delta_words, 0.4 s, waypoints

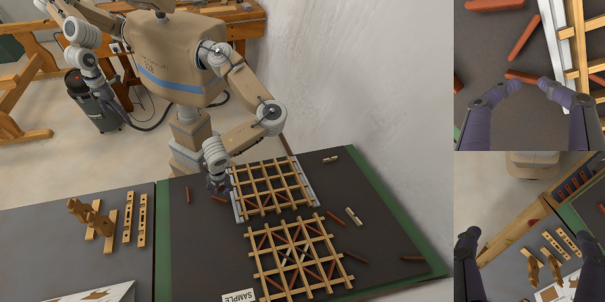R -461 543 614, 0 100 0, 84 0 -54, 126, tips 0 -74 146, 0 74 147. L -59 799 397, 0 100 0, 100 0 -7, 21, tips 0 19 146, 0 -18 146. Base. Camera 881, -3 79 61, 100 4 0

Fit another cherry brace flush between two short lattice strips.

R right 0 L left 117 down 9 away 4 ccw 13 open 1t500501500i500499500 B500500500
